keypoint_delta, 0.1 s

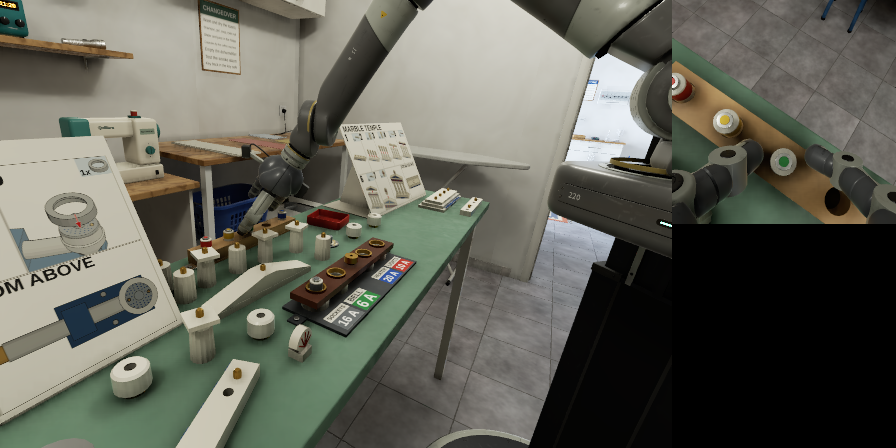R -185 283 755, -55 83 3, 0 -4 100, 34, tips 0 -30 176, 30 124 157, 0 28 178, -30 125 157. Base. Camera 340, 2 34 94, 100 -7 0

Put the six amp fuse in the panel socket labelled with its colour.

R503500501500500510500500492t500505500i500501500m500496500r500500500 B500500500
